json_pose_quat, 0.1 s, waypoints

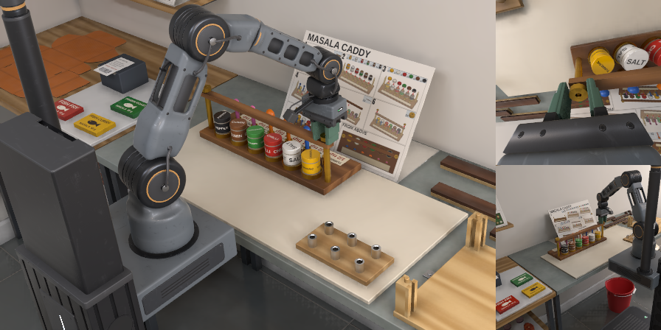R 498 -108 167, 1 -1 -100, -1 100 -1, 29. Base. Camera -656 -1101 1096, 56 62 -55, 70 -71 -9
{"arm": {"position": [0.498, -0.108, 0.167], "rotation": [0.003, -0.003, 1.000, -0.003], "gripper": 0.029}, "base": [0.000, 0.000, 0.000]}

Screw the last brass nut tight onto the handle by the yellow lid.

{"arm": {"position": [0.498, -0.107, 0.168], "rotation": [0.004, -0.004, 1.000, 0.000], "gripper": 0.034}}
